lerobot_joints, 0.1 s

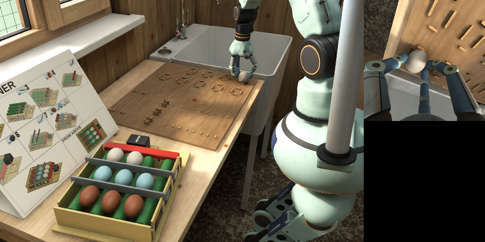R joints 46 32 114 10 30 -54, 296 -326 43, 0 0 -100, 100 0 0, 33, tips 0 -47 146, 11 7 147, -11 7 147. Torso joints 291. Base. Camera -12 955 650, 34 -77 -55, -91 -41 0
{"j1.pos": 45.9, "j2.pos": 31.6, "j3.pos": 114.1, "j4.pos": 9.8, "j5.pos": 30.1, "j6.pos": -54.0, "grip.pos": 23, "thumb_x.pos": 0.0, "thumb_y.pos": -47.4, "thumb_z.pos": 146.3, "index_x.pos": 10.8, "index_y.pos": 6.6, "index_z.pos": 147.0, "middle_x.pos": -11.3, "middle_y.pos": 6.9, "middle_z.pos": 147.0, "t1.pos": 290.9, "forward.pos": 0.0, "left.pos": 0.0, "turn_left.pos": 0.0}

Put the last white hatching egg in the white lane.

{"j1.pos": 45.9, "j2.pos": 31.7, "j3.pos": 114.0, "j4.pos": 9.8, "j5.pos": 30.1, "j6.pos": -54.0, "grip.pos": 10, "thumb_x.pos": 0.0, "thumb_y.pos": -39.1, "thumb_z.pos": 146.0, "index_x.pos": 5.7, "index_y.pos": 2.1, "index_z.pos": 145.1, "middle_x.pos": -6.0, "middle_y.pos": 2.8, "middle_z.pos": 145.8, "t1.pos": 290.9, "forward.pos": 0.0, "left.pos": 0.0, "turn_left.pos": 0.0}
